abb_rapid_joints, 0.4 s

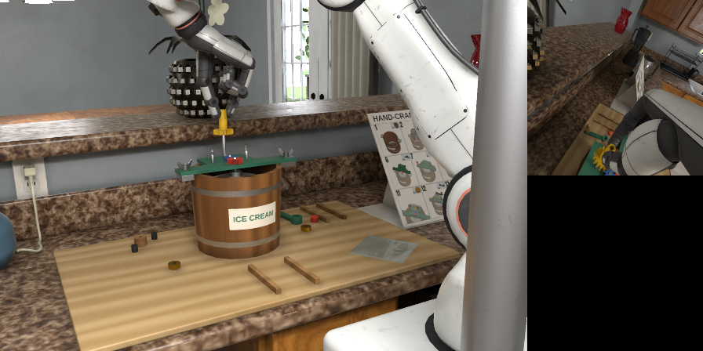R joints -22 31 62 -76 112 78, 720 100 305, 21 -1 -98, 3 -100 2, 0, tips 22 51 177, 23 81 178, 9 64 89, -15 61 80, -31 59 73. Torso joints 572. Base. Camera -346 516 430, 88 -42 -24, -44 -90 -3
MoveAbsJ [-22.0,30.6,61.7,-75.8,111.6,78.1], vmax, fine, tool0;
g_MoveTo 0.0;
Set_thumb [22.0,51.4,176.8];
Set_index [22.9,81.2,178.5];
Set_middle [9.4,63.6,89.4];
Set_ring [-14.7,61.0,79.6];
Set_little [-31.1,59.1,72.5];
Set_torso [571.8];
Set_base [0.0,0.0,0.0];

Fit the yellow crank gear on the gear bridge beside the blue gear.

MoveAbsJ [-22.0,30.4,65.5,-73.8,107.7,82.4], vmax, fine, tool0;
Set_thumb [23.6,64.2,173.0];
Set_index [24.8,68.2,174.3];
Set_middle [9.3,63.6,89.2];
Set_ring [-15.1,61.5,79.1];
Set_little [-30.0,58.8,73.4];
Set_base [-0.1,0.0,0.0];
